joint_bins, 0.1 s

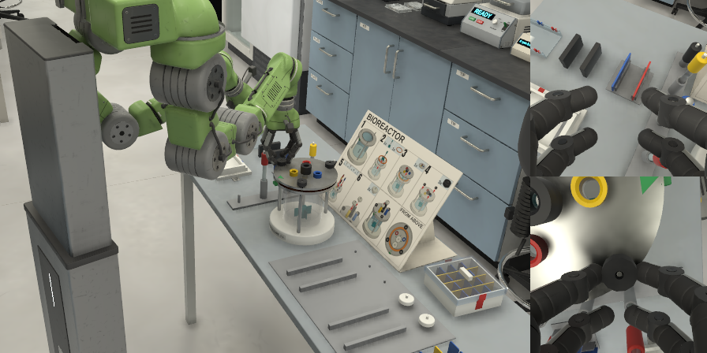R joints -32 9 60 36 49 -134 -78, 506 66 190, 0 0 -100, -94 35 0, 22, tips 18 -18 148, 18 20 148, -18 12 146, -18 -12 146. L joints -3 -40 69 88 16 -92 133, 535 225 247, 64 17 -75, 25 -97 0, 32, tips 18 24 147, 18 -24 147, -18 -25 147, -18 24 147. Torso joints 786. Base. Camera -481 -1223 1033, 51 71 -49, 82 -57 3

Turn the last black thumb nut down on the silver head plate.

128 129 128 126 127 130 135 8 128 139 118 128 117 111 128 116 113 128 139 113 128 128 128 128 128 128 128 65 128 128 128 128 128 128 128 128 128 128 128 128 128 128 128 128
